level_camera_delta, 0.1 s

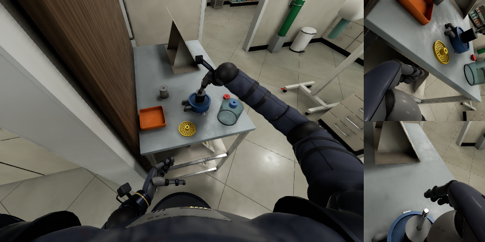R 99 445 516, -39 91 16, 38 0 93, 96, tips 15 -12 123, 21 104 125, 3 106 126, -13 107 122, -28 104 102. L -21 518 137, 93 17 33, 37 -43 -82, 96, tips 15 12 123, 21 -106 124, 4 -106 125, -13 -107 122, -28 -104 102. Camera 573, 0 82 57, 100 0 0

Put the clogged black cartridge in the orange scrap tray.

R499519500500500500479t500516501i500487500m501488499r500488500l501491504 L500500500
